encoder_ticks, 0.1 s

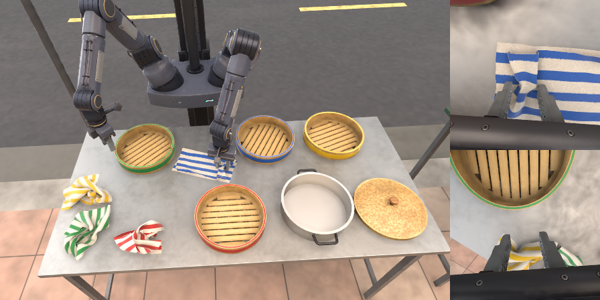R joints -5 31 -27 96 -7 49 33, 468 -346 931, 0 0 -100, 74 68 0, 40. L joints -12 62 -4 93 -31 33 17, 492 94 768, 1 0 -100, -34 -94 0, 36. Torso joints 531. Base. Camera 1286 64 1796, -65 4 -76, 8 100 -2
1995,2404,1737,3138,1969,2610,2426,40,1909,2751,2000,3101,1698,2419,2245,36,531,0,0,2048

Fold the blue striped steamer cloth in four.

1995,2404,1738,3138,1969,2610,2426,40,1916,2740,2003,3102,1699,2429,2236,36,531,0,0,2048
